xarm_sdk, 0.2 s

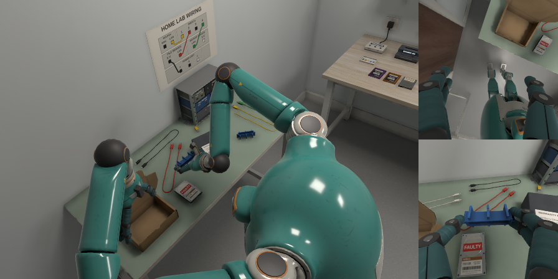R 477 -215 136, 77 -31 -56, -38 -92 -1, 78, tips 0 -51 145, 12 45 146, -12 44 146. L 406 169 360, 0 0 -100, 0 -100 0, 126, tips 0 75 145, 12 -74 147, -12 -74 147. Base. Camera -7 505 1077, 33 -64 -70, -92 -37 -9
right.set_servo_cartesian([476.8, -214.9, 135.9, -179.4, -56.2, -22.9])
right.set_gripper_position(529)
right.move_thumb(0.0, -51.0, 145.2)
right.move_index(11.5, 45.2, 146.1)
right.move_middle(-11.5, 43.9, 146.2)
left.set_servo_cartesian([405.9, 169.4, 360.3, -179.9, 0.0, 0.0])
left.set_gripper_position(850)
left.move_thumb(0.0, 75.1, 145.4)
left.move_index(11.5, -74.0, 146.6)
left.move_middle(-11.5, -74.0, 146.6)
base.move(0.0, 0.0, 0.0)

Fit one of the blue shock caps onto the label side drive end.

right.set_servo_cartesian([476.7, -215.7, 135.9, -179.2, -56.1, -23.0])
right.set_gripper_position(428)
right.move_thumb(0.0, -40.0, 145.2)
right.move_index(11.5, 39.4, 146.1)
right.move_middle(-11.5, 33.7, 145.5)
left.set_servo_cartesian([405.9, 168.7, 360.2, -179.8, 0.1, 0.0])
base.move(2.5, 17.1, 1.9)
